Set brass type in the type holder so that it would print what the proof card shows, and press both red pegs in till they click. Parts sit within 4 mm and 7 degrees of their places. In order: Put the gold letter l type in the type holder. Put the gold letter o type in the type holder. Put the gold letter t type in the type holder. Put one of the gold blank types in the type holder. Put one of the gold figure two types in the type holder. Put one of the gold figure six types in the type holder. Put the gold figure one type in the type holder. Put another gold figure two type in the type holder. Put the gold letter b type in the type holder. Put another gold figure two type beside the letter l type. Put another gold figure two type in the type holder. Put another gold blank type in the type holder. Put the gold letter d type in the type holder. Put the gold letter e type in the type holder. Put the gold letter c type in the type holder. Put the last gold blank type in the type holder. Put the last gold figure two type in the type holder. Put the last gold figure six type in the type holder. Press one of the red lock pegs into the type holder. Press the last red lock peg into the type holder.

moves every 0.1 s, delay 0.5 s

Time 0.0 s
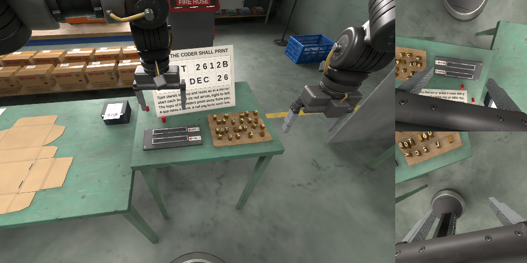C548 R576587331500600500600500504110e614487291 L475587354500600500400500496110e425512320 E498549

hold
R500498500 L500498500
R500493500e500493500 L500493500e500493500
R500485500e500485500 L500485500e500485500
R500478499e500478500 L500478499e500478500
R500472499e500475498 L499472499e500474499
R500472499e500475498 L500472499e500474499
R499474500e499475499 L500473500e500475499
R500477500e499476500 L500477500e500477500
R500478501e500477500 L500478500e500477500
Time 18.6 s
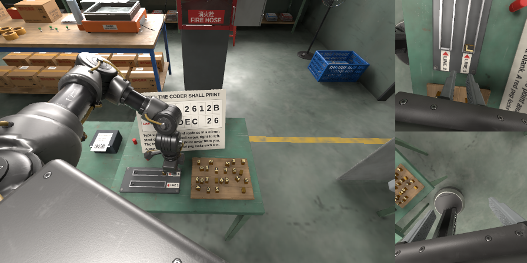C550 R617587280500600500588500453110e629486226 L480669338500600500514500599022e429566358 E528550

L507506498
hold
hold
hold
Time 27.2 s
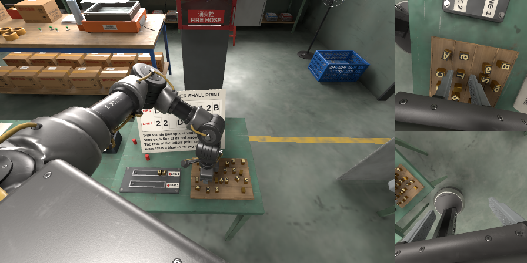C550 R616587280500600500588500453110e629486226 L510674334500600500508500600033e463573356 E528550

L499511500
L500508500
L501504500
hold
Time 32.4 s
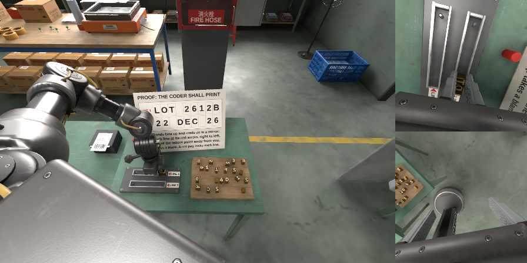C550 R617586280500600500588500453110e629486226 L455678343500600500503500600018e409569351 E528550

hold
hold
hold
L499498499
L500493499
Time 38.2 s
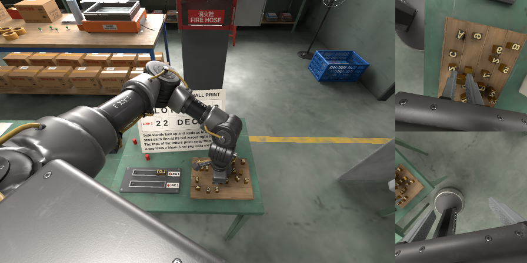C550 R617587280500600500588500453110e629486225 L517668329500600500506500600018e470569355 E528550

L431505513e426494485
L435505513e432493481
L443505512500499500500e443492480
L458506508
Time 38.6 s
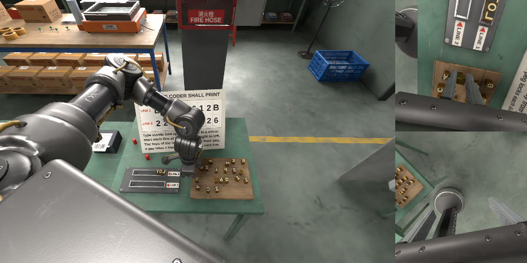C550 R616587280500600500588500453110e629486226 L490667335500600500505500600018e443567359 E528550

L474506505
L489505503
hold
L500500500
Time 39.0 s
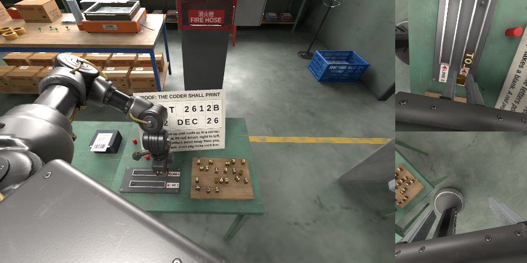C550 R617587280500600500588500453110e629486226 L463669340500600500504500600018e414565354 E528550

hold
hold
hold
L499506500
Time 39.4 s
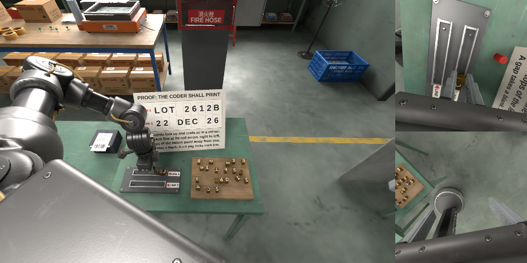C550 R617587280500600500588500453110e629486226 L451671343500600500503500600018e402564349 E528550

L499511500
L499514499
L500513500
L500511500
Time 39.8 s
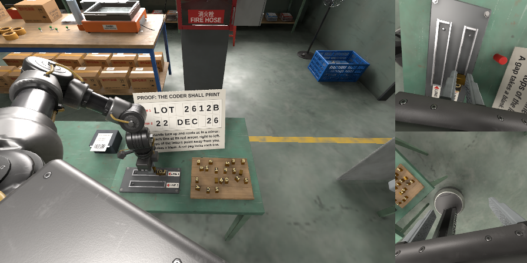C550 R616587280500600500588500453110e629486226 L451671343500600500503500600018e402564349 E528550

L500509500
L501505499
L502503499
L503501500
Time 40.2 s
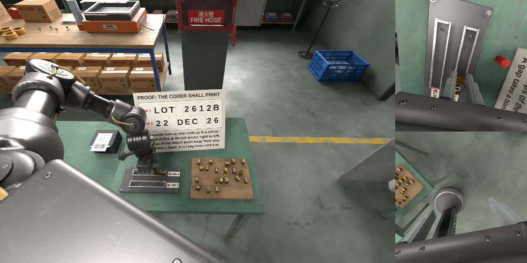C550 R616587280500600500588500453110e629486226 L450674343500600500503500600018e402566349 E528550

L503501500
L504501500
hold
hold
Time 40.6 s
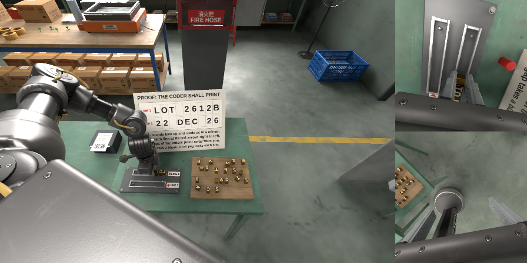C550 R617587280500600500588500453110e629486226 L450678343500600500503500600018e403568349 E528550

hold
L503501500500500499515
L503501500500500499511
hold
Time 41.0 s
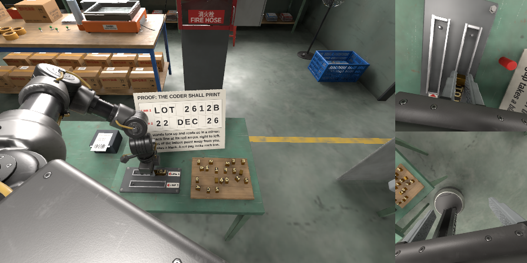C550 R617587280500600500588500453110e629486226 L451679343499600500503500600018e405569349 E528550

hold
L500497500
L499493499
L500487500
L500483500
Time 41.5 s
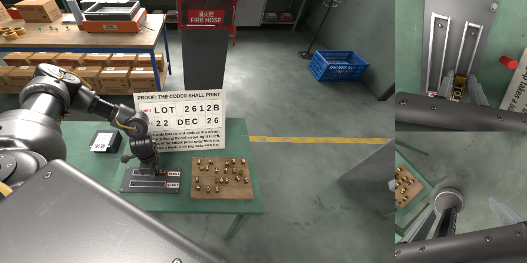C550 R617587280500600500588500453110e629486226 L451679343500600500503500600029e405569349 E528550

L503483499
L509488499
L522492498e522497511
L537494497e538501516
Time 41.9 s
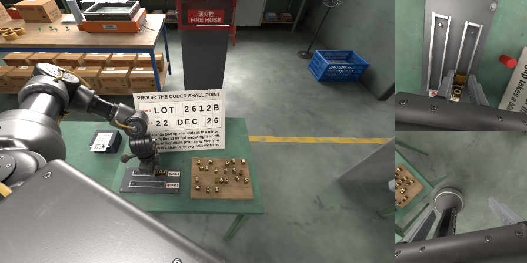C550 R617587280500600500588500453110e629486226 L451677343500600500503500600029e404568349 E528550

L550494495e552502519
L559495494
L563496494
L563497494
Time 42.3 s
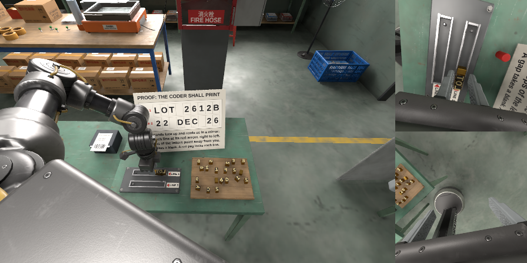C550 R617587280500600500588500453110e629486226 L454672342500600500503500600029e404565350 E528550

L563498493
L563498493500499500500e566503502
L564499494e566501498
L564500494
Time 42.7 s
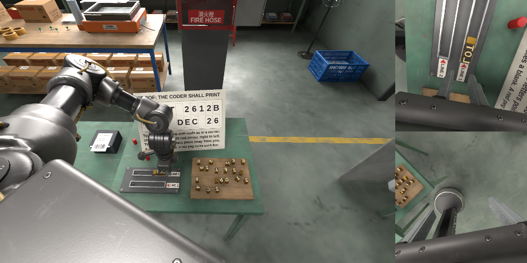C550 R616587280500600500588500453110e629486226 L473670340500600500503500600029e421566356 E528550

L563502494
L562503493
L563504494
L563505494
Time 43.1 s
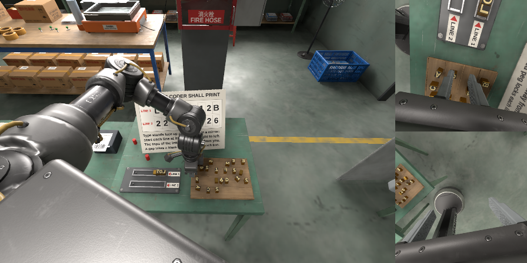C550 R617587280500600500588500453110e629486226 L498669338500600500502500600029e447568359 E528550

L560506494e555504474
L557506494
L545506495
L531507496
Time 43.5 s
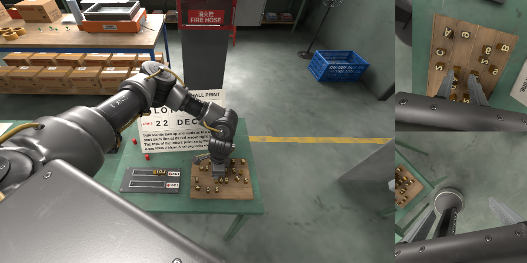C550 R616587280500600500588500453110e629486226 L523670336500600499502501600029e471570355 E528550

L516505499501499499500
L506503500
hold
L499500500500500500500
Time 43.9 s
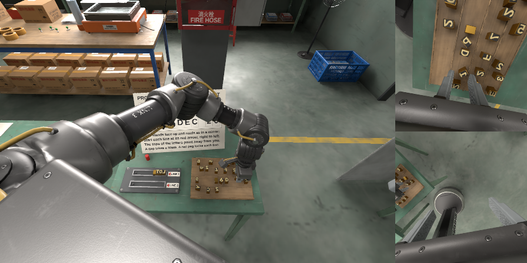C550 R616587280500600500588500453110e629486226 L546672333500600499502501600029e492572345 E528550

hold
L500500500
L500503501500502500500
L500507501500504500500
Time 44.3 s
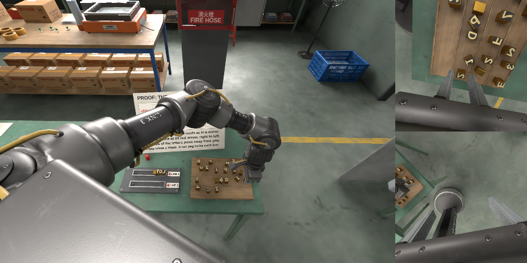C550 R616587280500600500588500453110e629486226 L553674333500600500501500600029e500574339 E528550

L500511501
L500513501
L499511500
L500508500500500500480
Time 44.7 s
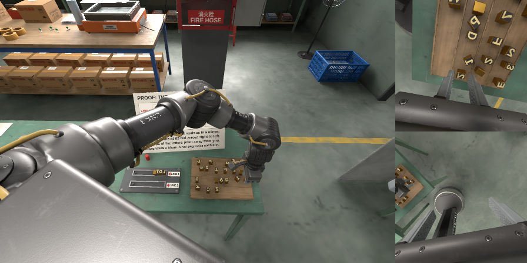C550 R616587280500600500588500453110e629486226 L553674333500600500501500600029e500574339 E528550

hold
L500501500
hold
L500499500
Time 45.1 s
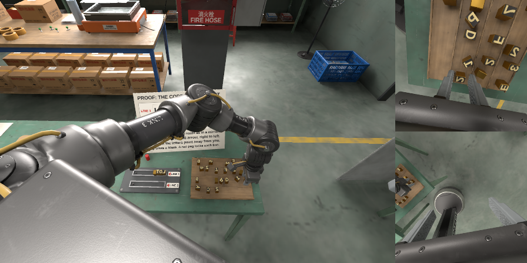C550 R616587280500600500588500453110e629486226 L553678333500600500504500600029e501577338 E528550

L500494500
L500488500
L500481500
L498479500
L493482501
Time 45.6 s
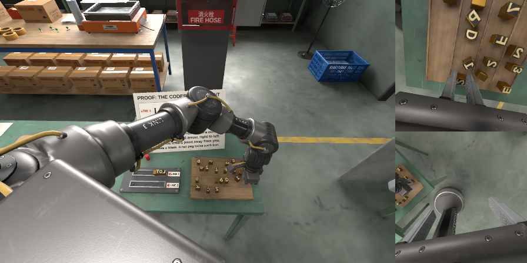C550 R616587280500600500588500453110e629486226 L553680333500600500504500600019e501578337 E528550

L485488501e487489513
L469492502e474491520
L454493505e461492526
L442494506e450495528
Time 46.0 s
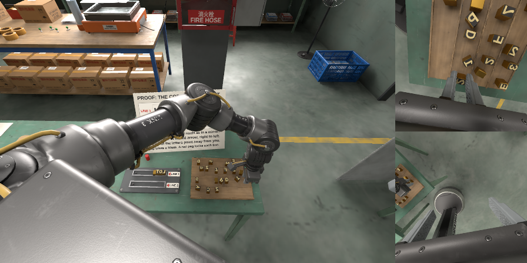C550 R616587280500600500588500453110e629486226 L553676333500600500504500600019e500576338 E528550

L436494506e443495527
L434495506e442495523
L434496506e441494519
L434497505e438495515
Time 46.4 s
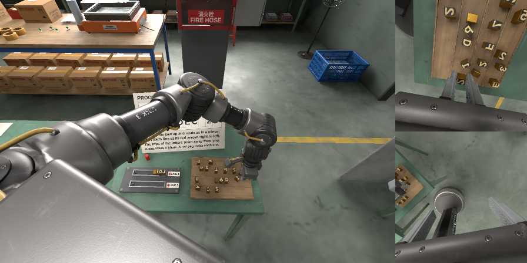C550 R616587280500600500588500453110e629486226 L547670333500600500505500600019e495571344 E528550

L433498505500499500500e437494511
L433500506
L434500506
L434501506
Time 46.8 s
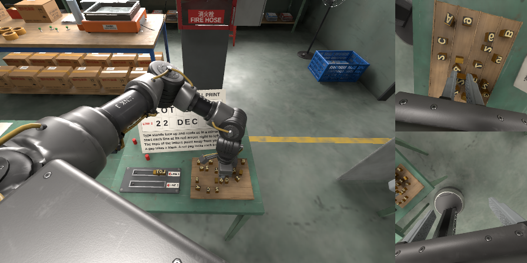C550 R617587280500600500588500453110e629486225 L523668336500600500504500600019e474569354 E528550

L434502505
L433504506
L434505506e434492483
L440505506500499501500e441492481
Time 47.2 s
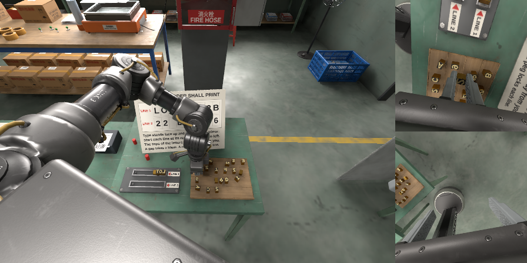C550 R616587280500600500588500453110e629486226 L497667338501600500504500600019e449567359 E528550

L446505505e449495479
L460506503e462497483
L475506502500500500500
L489504501
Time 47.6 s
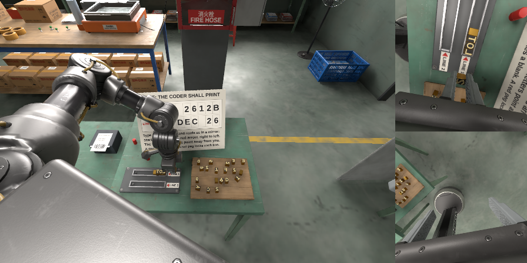C550 R616587280500600500588500453110e629486226 L471668340500600500504500600019e421566356 E528550

hold
hold
hold
hold
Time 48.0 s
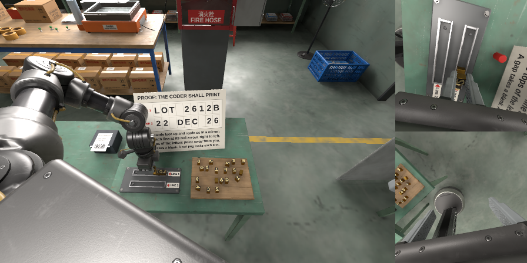C550 R617587280500600500588500453110e629486226 L450670343500600500503500600019e401563349 E528550

L499505500
L499511499
L499514499
L500513500
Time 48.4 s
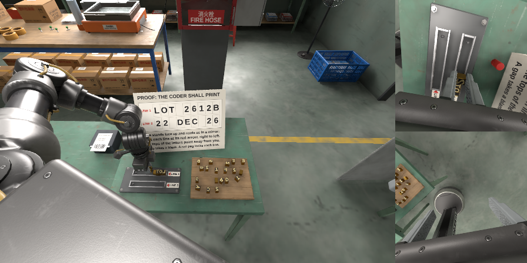C550 R616587280500600500588500453110e629486226 L447671343500600500503500600019e399563347 E528550

L500511500
L501508500
L502505500
L502502500
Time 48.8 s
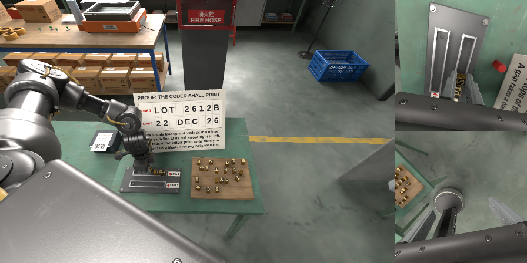C550 R617587280500600500588500453110e629486226 L447674343500600500503500600019e399565347 E528550

L503501500
L503501500
hold
hold
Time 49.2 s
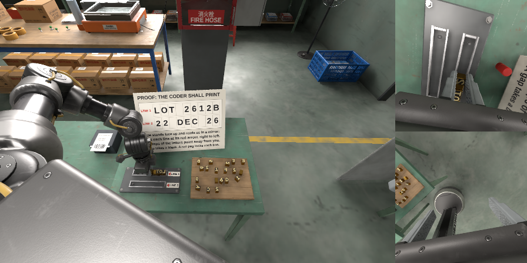C550 R617587280500600500588500453110e629486226 L447678343500600500503500600019e400567347 E528550

L501501500500500499515
L501501500500500500508
hold
L501500500500500500500
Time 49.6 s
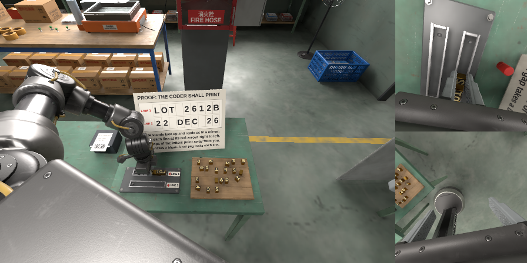C550 R617587280500600500588500453110e629486226 L448679343500600500503500600019e401568348 E528550

L500497500
L500493500
L499487500
L500483500
L504483499
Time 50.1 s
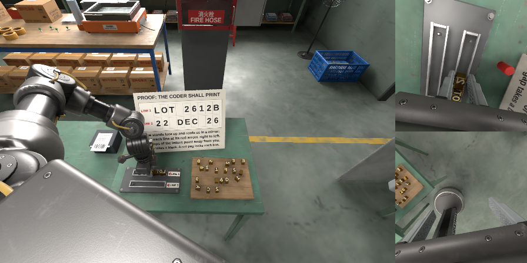C550 R617587280500600500588500453110e629486226 L448679343500600500503500600027e402568348 E528550

L510486498
L522489496
L538491494500499500500e537499518
L552493492
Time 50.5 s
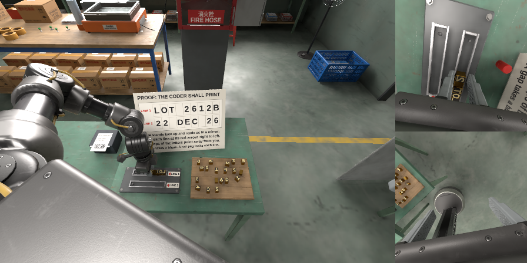C550 R617587280500600500588500453110e629486226 L448676343500600500503500600027e401567348 E528550

L560496491500498500500
L566499490500498500500
L566502489500498500500e572508513
L563504489500498500500
